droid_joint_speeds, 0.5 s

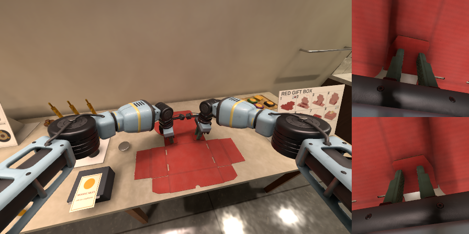R joints 102 17 -102 55 99 -69 -63, 614 -127 25, -3 15 -99, 99 17 0, 24. L joints 101 8 -100 58 92 -67 -31, 589 25 24, 2 -15 -99, -99 -16 1, 24. Torso joints 446. Base. Head 0 42. Camera 175 0 567, 74 0 -67, 0 -100 0

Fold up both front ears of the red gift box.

[0.29, 0.52, -0.05, 0.84, -0.03, -0.10, 0.30, 0.78, 0.25, 0.43, 0.01, 0.91, -0.04, -0.15, 0.45, 0.78, 0.000, 0.001, 0.000, 0.000, 0.00, 0.00]
